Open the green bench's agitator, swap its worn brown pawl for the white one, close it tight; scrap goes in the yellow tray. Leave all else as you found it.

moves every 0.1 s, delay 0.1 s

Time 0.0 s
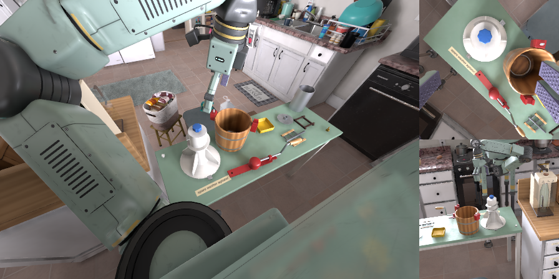C551 R501558334483598509529497596120e433526294

hold
B500498501
B499494504
B499488508
B498482512
B497476515
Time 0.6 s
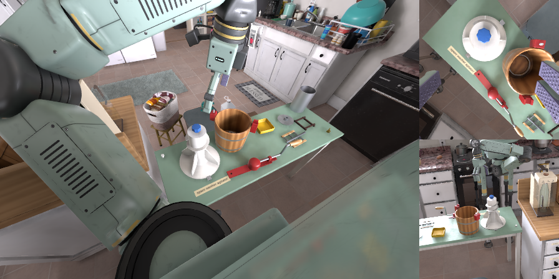C551 R501558334483598509529496596120e433526295

B497471518
B497466522
B497462524
B496459526
B496457527
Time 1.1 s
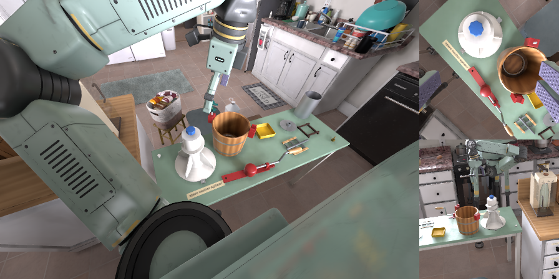C551 R501558334483598509529496596120e432526294

B496457528
B496456529
B496457528
B496459526
B496462524
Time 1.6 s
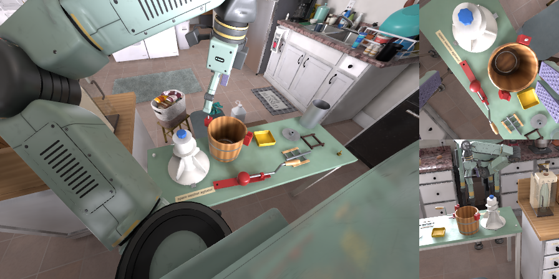C551 R501558334483598509529497596120e432526294

B496465523
B497469520
B498474517
B498479514
B498485510
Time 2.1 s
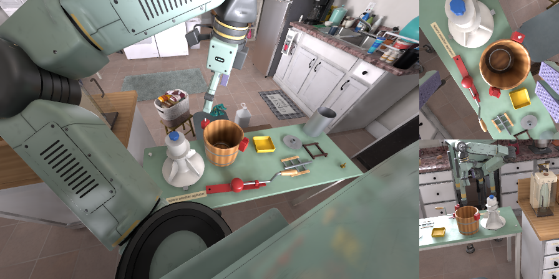C551 R501558334483598509529497596120e433526294

B499491506
B499495503
B498495503
B496491506
B493484511
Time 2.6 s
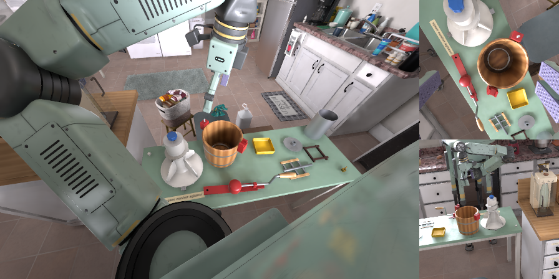C551 R501558334483598509529497596120e433526295

B490477516
B488471519
B486466522
B484462525
B483460527
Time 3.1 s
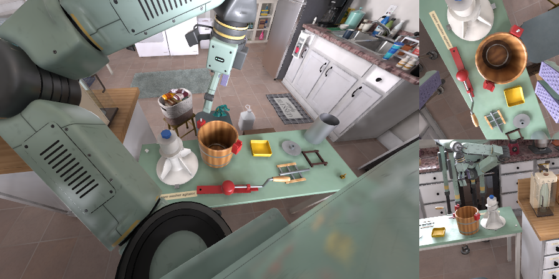C551 R501558334483598509529497596120e432526295

B482458528
B482457529
B482456530
B483457528
B484460527
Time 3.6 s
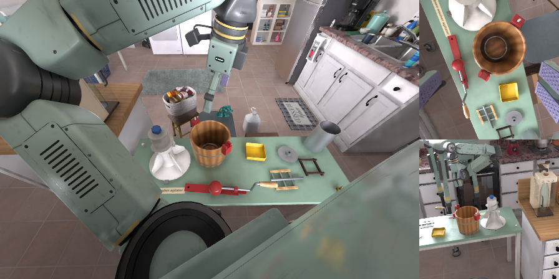C551 R501558334483598509529496596120e432526295

B484462525
B486466523
B487471520
B490477516
B493483512
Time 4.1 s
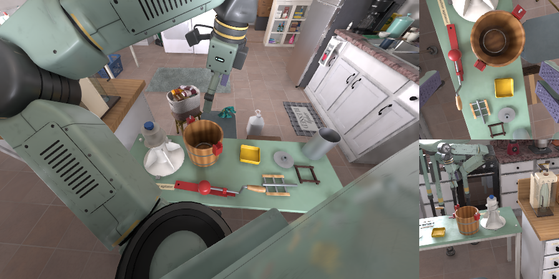C551 R501558334483598509529497596120e432526295

B495488508
hold
hold
hold
hold
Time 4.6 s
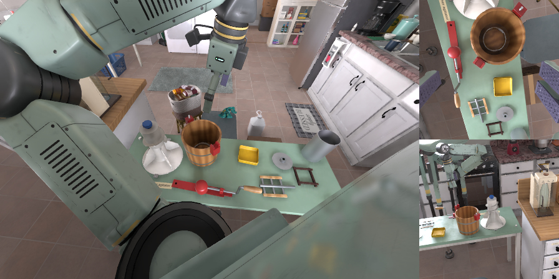C551 R501558334483598509529497596120e433526294

hold
R495501500499505500460
R489502501498512501460
R481502503496523501460
R476502503494533502460e484516496
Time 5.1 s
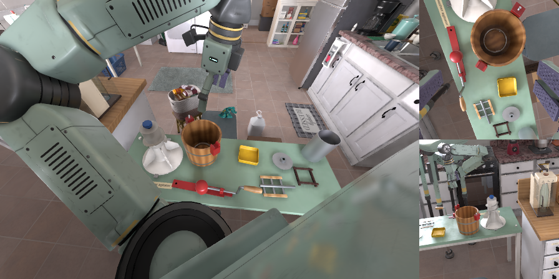C551 R498558335483598509540499592113e432528295

R474502503492539502460e483511489
R474502503492541502460e485506485
R477502503493541502460e487506486
R478502503494542502467e488506486
R480501502494542502500e490505488
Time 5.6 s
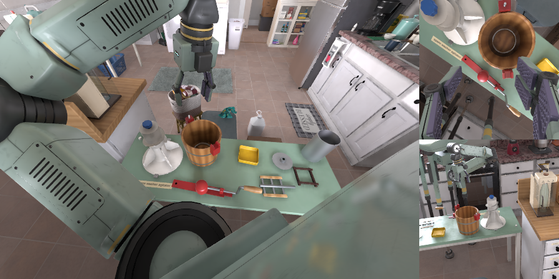C551 R486560336486599507590510543069e424534290

R481501502494542501500e490506489
R482501502494541501500e491505489
R482502502494542501500e492504489
R482502502494542502500e492504490
R482502502495542501500e493504491
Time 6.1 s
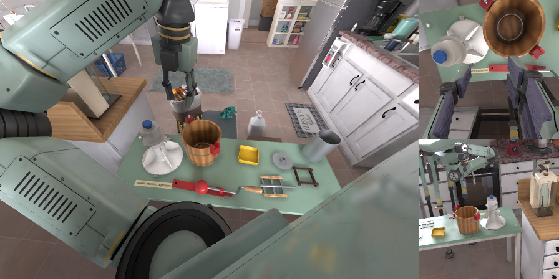C551 R476560337489599506594512469050e418537284

R482502502495543501500e493505490
R483502502495542501500e494505491
R483502502495543501500e494504491
R483502502495543500500e494504491
R483503502496542500500e494505491
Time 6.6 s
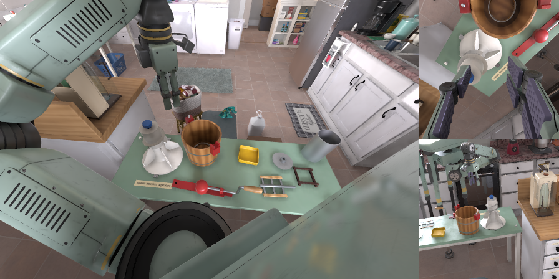C551 R467561338492600504547508412050e415540279

R483504502496543500500e494504490
R483503502497542500500e496495484
R482503502497543500500e498489480
R482504502497543500500e498491482
R482505502497543500500e497497486
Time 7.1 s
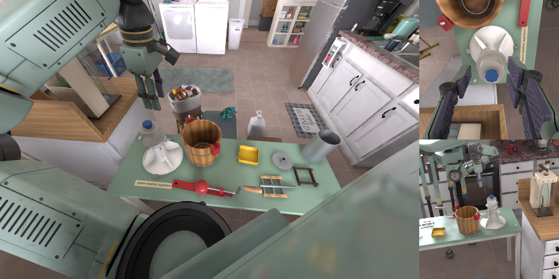C551 R458563340495600503473501404050e412539272

R483506502497542500500e496503492
R481507502498543500500e496503490
R481508502498543499500e496503491
R481510502498542499500e496504491
R482514502498542499500e495508494
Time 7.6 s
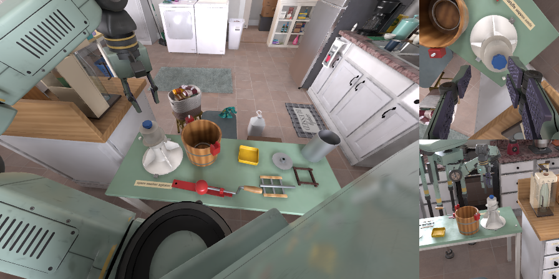C551 R448567341498600501414499449050e410540266

R483517502499541499500e495509494
R486521502499540499500e493516497
R491524501499536499500e492521500
R496522501500524500500e494517500
R499516500500512500500e497506497
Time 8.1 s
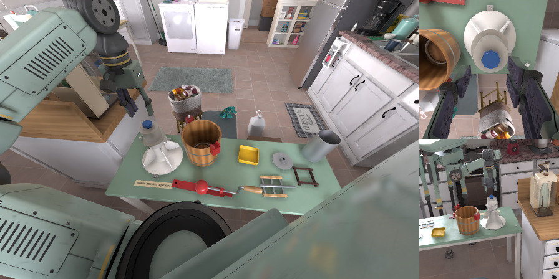C551 R441577341500600500401500514050e407547264

R500508500
hold
hold
hold
R500505500500502500500
R499512500500503500500
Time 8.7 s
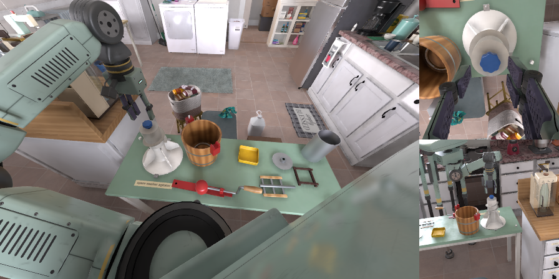C551 R441580342500600500402500520050e406548264

R499519501500503500500
R499522501500502500500
R500520500
R500514500
R500507500
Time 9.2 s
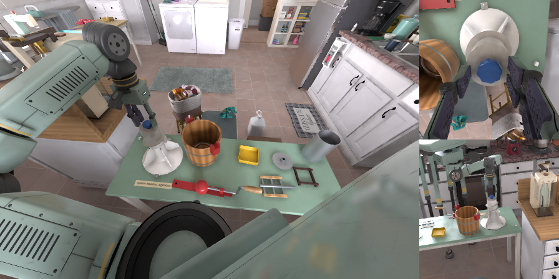C551 R441590342500600500403500524050e405554263

hold
hold
hold
R500500500500501500460
R500500500500501500460
R500500500500500500460
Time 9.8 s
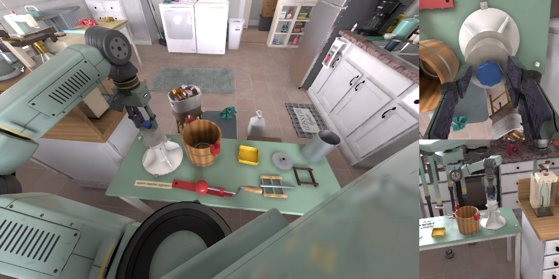C551 R441591342500600500403500525046e404555263

R500500500500500500460
R500500500500500500465
hold
hold
hold
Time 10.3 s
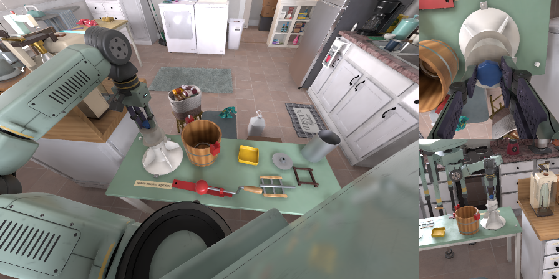C551 R441591342500600500403500525031e404555263

hold
hold
R500500500500487500500
R500499500500465500500
R500499500500449500500
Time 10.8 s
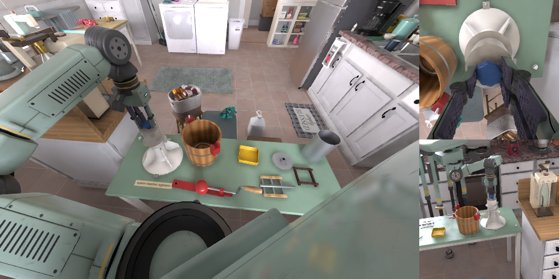C551 R441591342500600500401500512031e404554263

R500499500500443500500e506477492
R500499500500442500500
R500499500500441500500
R500499500500441500500e506483495
R500499500500441500500e503491498
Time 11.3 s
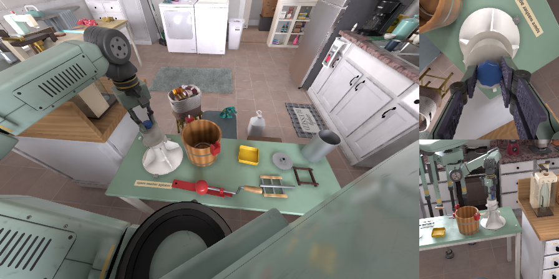C551 R441591342500600500438500422031e407544259

R500499500500441500500e501497500
R501499500500442500500e501499501
R501499500500441500500e501498500
R501498500500442500500e501498500
R501498500500441500500e501498500
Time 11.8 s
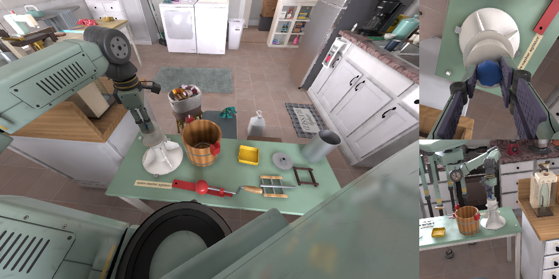C551 R441591342500600500537500407031e408541258

R501498500500442500500e501499501
R501498500500442500500e499503502
R501498500500441500500e500499501
R501498500500442500500e500500501
R501498500500442500500e501497500
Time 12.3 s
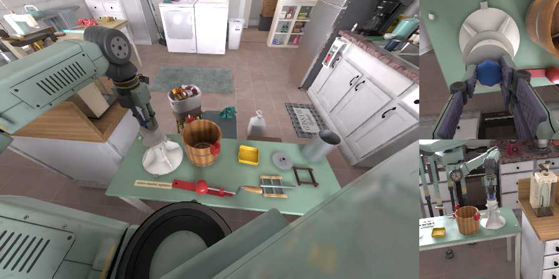C551 R441591342500600500599500486031e408541258

R500498500500441500500e500500501
R500498500500442500500e501498500
R500497500500442500500e499503501
R500497500500442500500e501498500
R500497500500441500500e500500501
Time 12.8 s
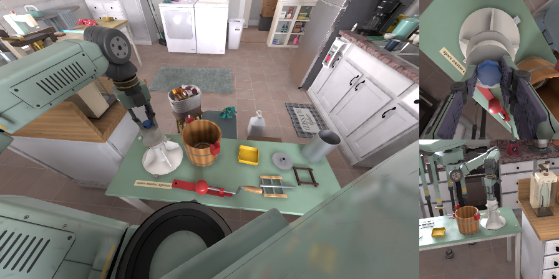C551 R441590342500600500562500578031e408541258

R500497500500441500500e502495499
R500497500500441500500e500500500
R500497500500441500500e502496499
R500497500500441500500e500499500
R500497500500442500500e503493499
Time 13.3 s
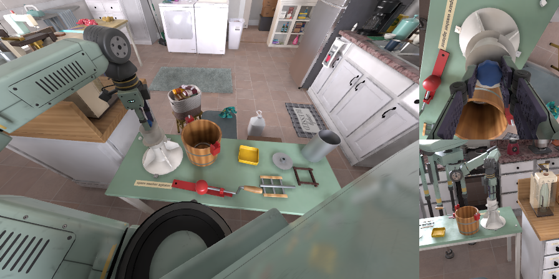C551 R441590342500600500462500593031e408540258

R500497500500455500500
R500497500500476501500
hold
hold
hold
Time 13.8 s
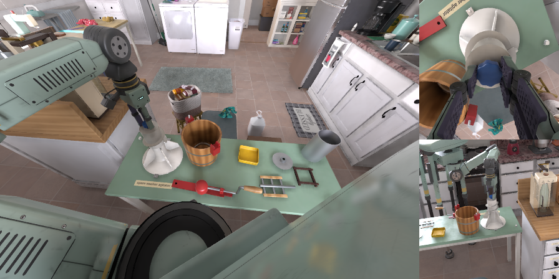C551 R441590342500600500421500562031e410537257

R500497500500500500513
hold
hold
hold
hold
hold
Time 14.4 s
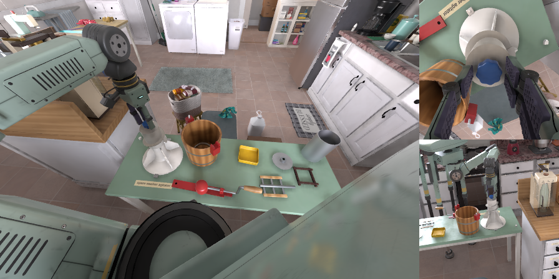C551 R441589342500600500421500562044e410537257

R500500500500513500500
R500500500500535500500
R500501500500551500500e491523506
R500501500500558500500
R500501500500559500500
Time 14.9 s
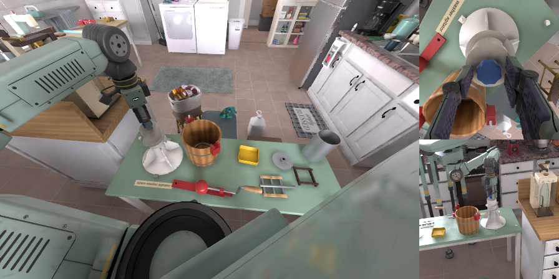C551 R441589342500600500453500588044e408542259

R500500500500558500500
R500501500500558500500e498506502
R500500500500559500500
R500500500500558501500e501496499
R500501500500558500500
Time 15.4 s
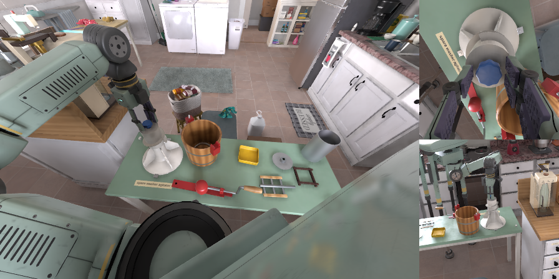C551 R441590342500600500553500584044e405549261

R500500500500557500500e500499499
R500500500500559500500e499502500
R500500500500559500500e501495498
R500501500500558500500e500501500
R499500500500559500500e500501500
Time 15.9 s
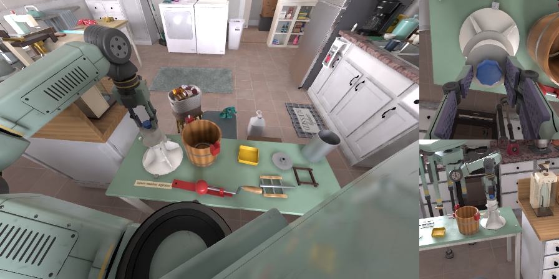C551 R441590342500600500600500497044e405549261

R500500500500558500500e500501500
R500500500500559500500e500499500
R500501500500558500500e500499499
R500501500500558500500e500499499
R500500500500559500500e500499498
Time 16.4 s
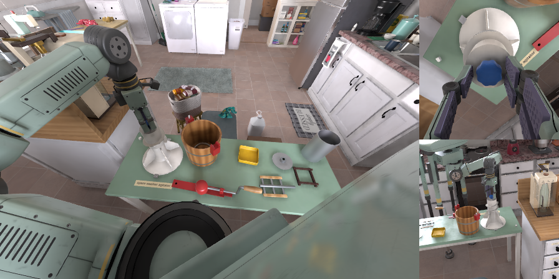C551 R441590342500600500547500412044e405550261

R500500500500558500500
R500500500500558500500e500500500
R501501500500559500500e501499502
R500500499500559501500e502494499
R500500500500559500500
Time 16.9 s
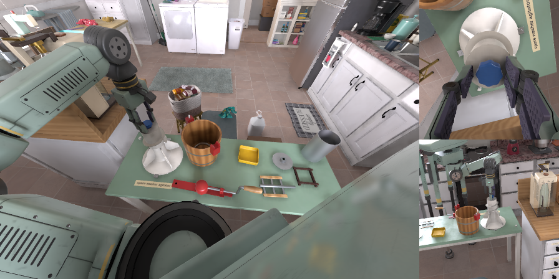C551 R441590342500600500447500415044e405550261

R500500500500558500500e500500500
R500501500499559500500e500500501
R500500500500559501500
R500500500500546500500
R500501500500523500500
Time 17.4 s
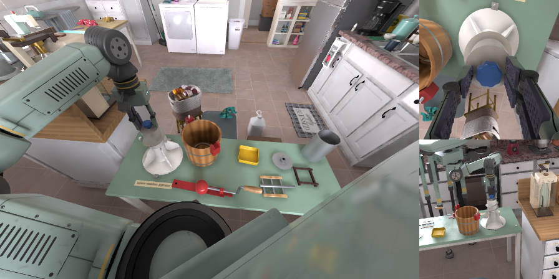C551 R441590342500600500400500504044e405552262

hold
hold
hold
R500500500500500500460
R500500500500500500460
R500500500500500500460
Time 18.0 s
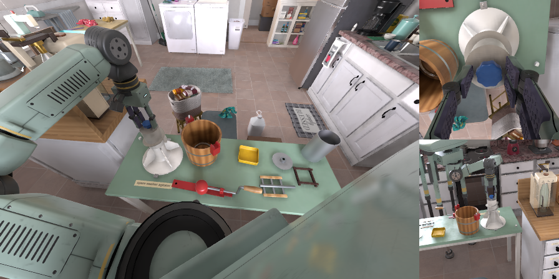C551 R441591342500600500403500525044e404554262

R500500500500500500460
hold
hold
hold
hold
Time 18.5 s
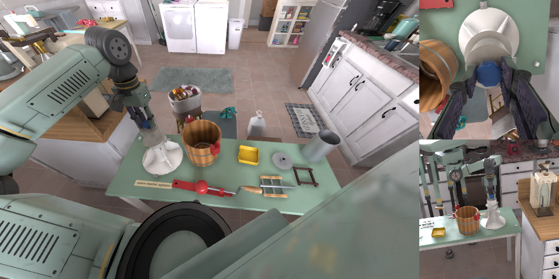C551 R441591342500600500403500525031e404554262

hold
hold
R500500500500487500500
R500500500500465500500
R500499500500449500500e505480493
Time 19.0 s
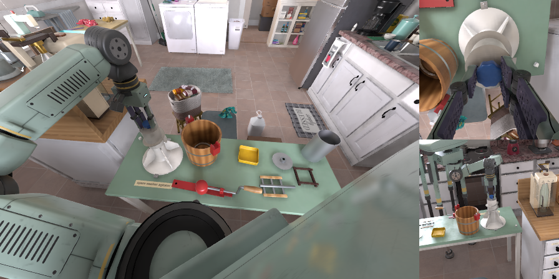C551 R441591342500600500402500518031e405553262

R500499500500442500500
R500499500500442500500
R500499500500442500500
R500499500500442500500e504487496
R500499500500442500500e503492497
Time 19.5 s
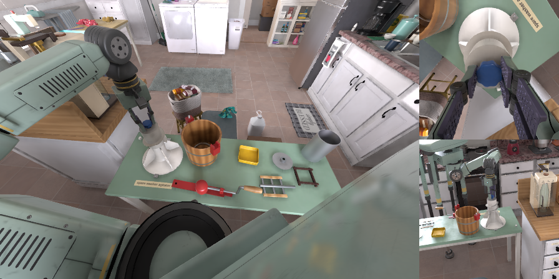C551 R441590342500600500430500428031e408543259

R500499500500441500500e500499499
R500499500500442500500e501497499
R500499500501442500500e500500499
R500499500501442500500e500500499
R500498500501442500500e498504500
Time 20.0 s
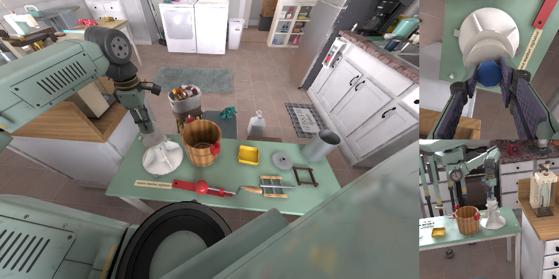C551 R441590342500600500528500404031e408541258

R500498500501441500500e501498499
R500498500501442500500e500500499
R500498500500442500500e501496498
R500498500500441500500e500500500
R500498500500442501500e500500500
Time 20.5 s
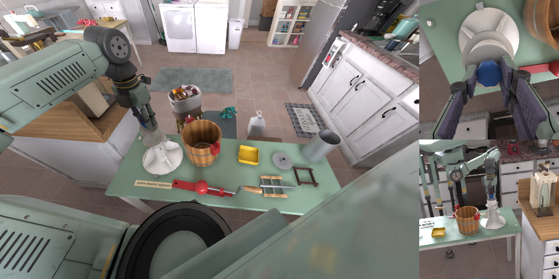C551 R441591342500600500597500476031e408541258

R500498500500441501500e499502500
R500498500500442501500e500499500
R500498500500442501500e501497500
R500497500500442501500e502495499
R500497500500441501500e501497500
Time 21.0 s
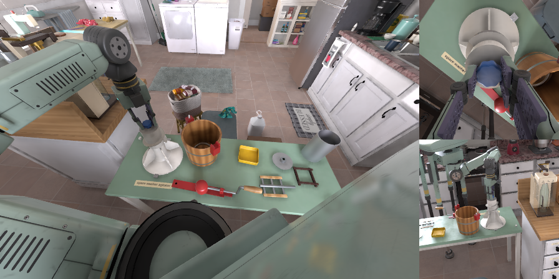C551 R441590342500600500570500571031e408541258

R500497500500442501500e500501502
R500497500500442500500e501498501
R500497500500441500500e501499501
R500497500500440500500e502495500
R500497500500442500500
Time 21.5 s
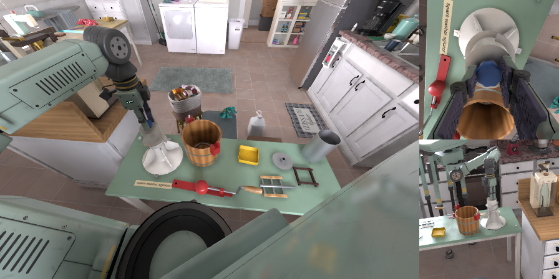C551 R441590342500600500472500596031e408541258

R500497500500454500500
R500497500500476500500
hold
hold
R500497500500500500514
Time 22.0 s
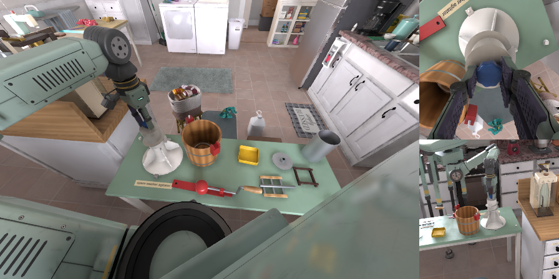C551 R441590342500600500421500562031e410536257

hold
hold
hold
R500501500500504500500
R500500500500523500500
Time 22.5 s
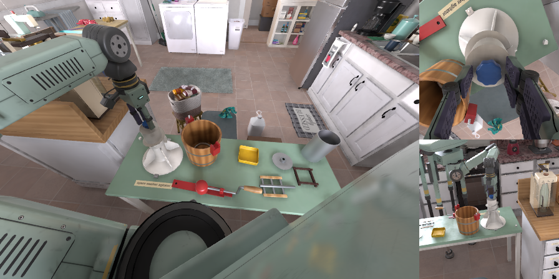C551 R441590342500600500421500562045e410536257

R500500500499545500500e491521506
R500501500499556500500
R500501500500557500500
R500500500500559500500
R500500500500558500500
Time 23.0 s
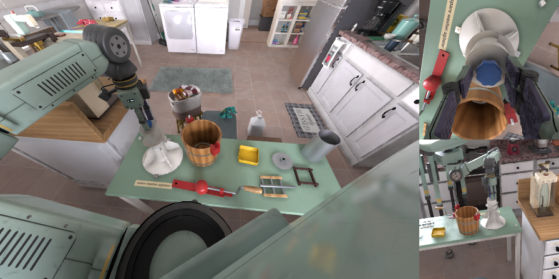C551 R441590342500600500483500599045e407545259

R500501500500559500500e498508503
R500501500500559500500
R500500500500559501500e501498500
R500500500500559500500e500500500
R500500499500558500500e501495498
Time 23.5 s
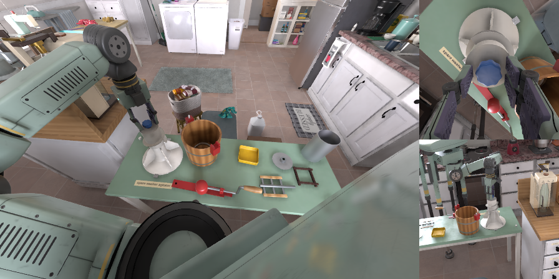C551 R441590342500600500577500564045e405550261

R500500500500558500500e499502500
R500500500500558500500e501497499
R500500500500559500500e500501500
R500500500500558500500e500500500
R500501500500559500500e499503501
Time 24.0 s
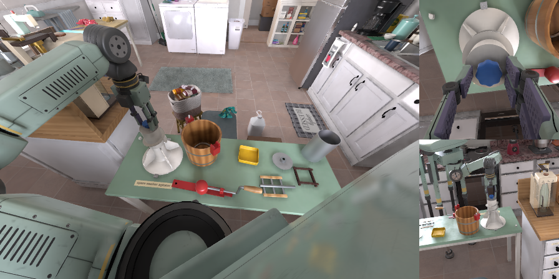C551 R441590342500600500594500466045e406549261

R500501500500558500500e500499499
R500500500500558500500e500500500
R500500500500558500500e500502501
R500500500500559500500e500500500
R500500500500558500500e500500501
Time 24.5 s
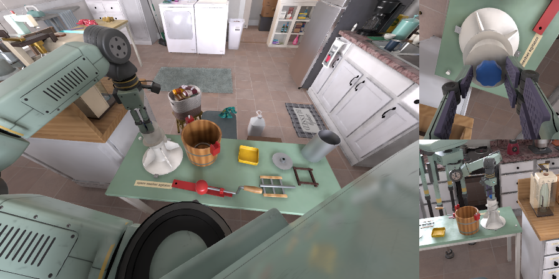C551 R441590342500600500517500401045e405550261

R500500500500559500500e501497500
R500501500500558500500e500500500
R500500500500558500500e501497499
R500500500500560500500
R500500500500558500500e501498500
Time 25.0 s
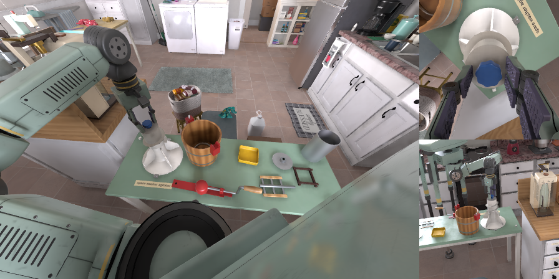C551 R441590342500600500423500436045e405549261

R500501500500557500500
R500500500500555501500e498507502
R500500500500535500500
R500500500500515500500
hold
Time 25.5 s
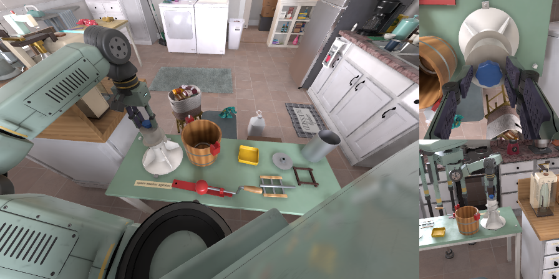C551 R441590342500600500403500522045e405552262

hold
R500500500500500500460
R500500500500500500460
R500500500500500500460
R500500500500499500461
